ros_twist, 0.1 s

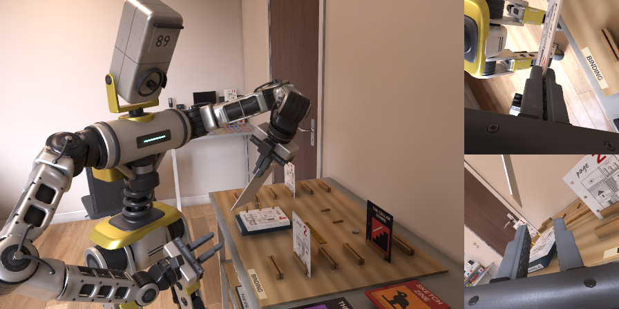R 315 -1 140, 21 96 19, 84 -8 -53, 26. L 381 122 312, -53 3 -85, 85 5 -53, 1. Base. Camera 884 -568 604, -63 73 -27, 77 64 -5

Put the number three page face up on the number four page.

right_twist: {linear: {x: 0.000, y: 0.000, z: 0.000}, angular: {x: 0.00, y: 0.00, z: 0.00}}
right_gripper: {position: 0.026}
left_twist: {linear: {x: 0.000, y: 0.000, z: 0.000}, angular: {x: 0.00, y: 0.00, z: 0.00}}
left_gripper: {position: 0.000}
cmd_vel: {linear: {x: 0.000, y: 0.000}, angular: {z: 0.30}}
